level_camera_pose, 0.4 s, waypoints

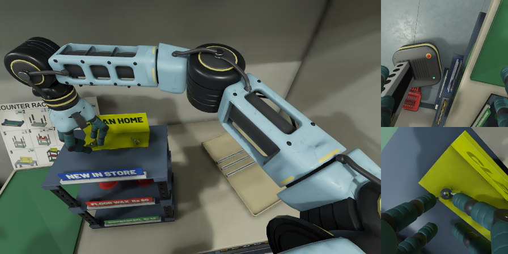R -265 355 309, -1 100 5, 67 -3 74, 16, tips 18 -16 131, 19 16 131, -19 16 131, -19 -16 131. L -486 456 -57, 8 100 4, -38 0 93, 112, tips 19 66 131, 19 -66 131, -19 -66 131, -19 66 131. Base. Head -32 44. Camera 1576, 0 70 72, 100 0 0
R434589327499600505567497574016t500500500i500500500m500500500r500500500 L378614236508600504462500593112t500500500i500500500m500500500r500500500 B500500500 E500500

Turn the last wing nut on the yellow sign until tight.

R436591331498597524487476596015t499500500i500500499 L378614236508600503462500593112m500499500
